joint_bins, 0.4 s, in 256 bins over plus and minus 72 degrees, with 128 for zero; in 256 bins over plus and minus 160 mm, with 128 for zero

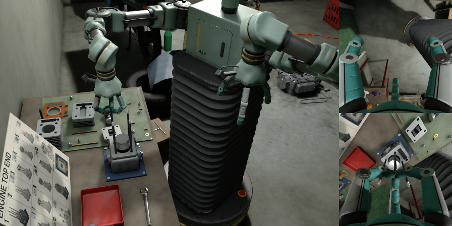R joints 96 22 -88 85 -123 117 35, 540 -87 239, -2 1 -100, -98 19 2, 6, tips 0 -10 131, 10 5 131, -9 6 131. L joints 126 63 -91 123 -109 135 -76, 339 302 386, 0 0 -100, 0 -100 0, 142, tips 0 82 147, 71 -41 147, -71 -41 147. Torso joints 378. Base. Camera 1050 670 971, -57 -53 -63, -70 71 3

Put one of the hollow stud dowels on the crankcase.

125 128 131 128 124 130 154 0 128 128 128 128 128 128 128 128 128 128 128 128 128 128 128 128 255 128 128 128 128 128 128 128 128 128 128 128 128 128
